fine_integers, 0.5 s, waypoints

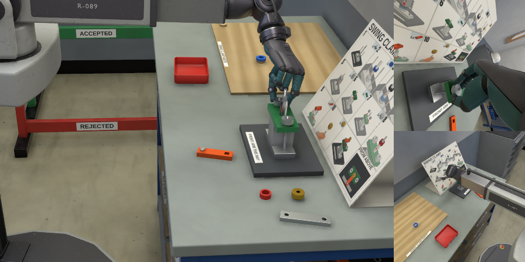R 710 -33 978, -21 -27 -94, 71 -71 5, 20, tips 15 28 122, 23 64 122, 6 64 122, -9 30 75, -17 32 66. Camera 589 -1377 1661, -5 86 -50, 100 7 3
71049,-3305,97834,27106,11103,-4509,2042,1512,2842,12162,2344,6363,12242,573,6406,12221,-880,3029,7519,-1729,3154,6622

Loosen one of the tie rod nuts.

70986,-3384,97880,22648,17567,-3597,463,1918,6239,10519,2079,4834,11765,556,4826,11515,-866,2845,6826,-1599,3028,5969
